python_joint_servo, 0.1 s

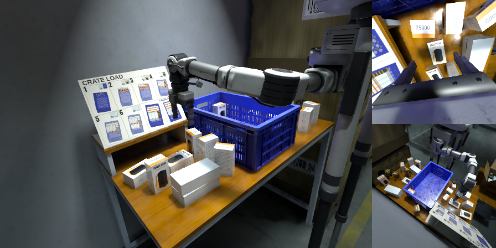R joints -97 95 81 90 84 98 94, 584 432 1030, 3 0 -100, -100 -3 -3, 94. Torso joints 674. Base. Camera -55 861 1327, 76 -53 -39, -60 -80 -9
arm.servo_j([-1.699, 1.659, 1.409, 1.578, 1.473, 1.702, 1.647])
arm.gripper.move(0.094)
torso.move(0.674)
base.move(0.000, 0.000, 0.000)

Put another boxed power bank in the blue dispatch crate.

arm.servo_j([-1.710, 1.579, 1.499, 1.583, 1.557, 1.625, 1.662])
